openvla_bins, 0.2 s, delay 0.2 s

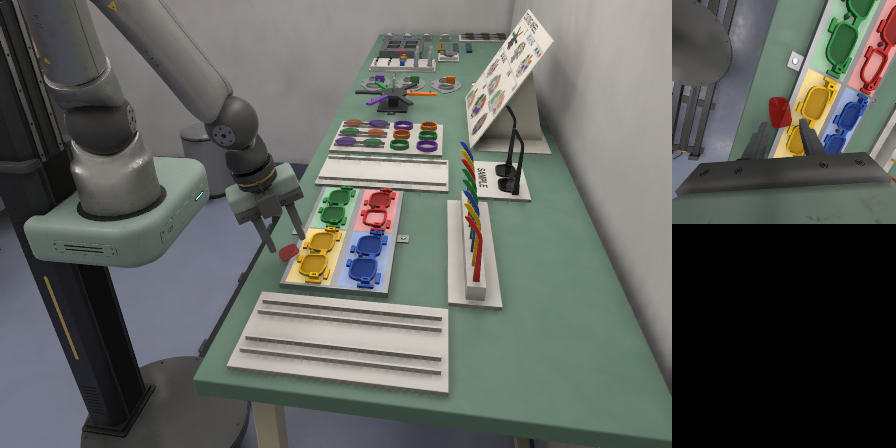R -86 24 884, 29 76 58, 91 -40 7, 43. Camera 522, -3 -86 -51

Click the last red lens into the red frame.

128 127 128 129 126 126 99
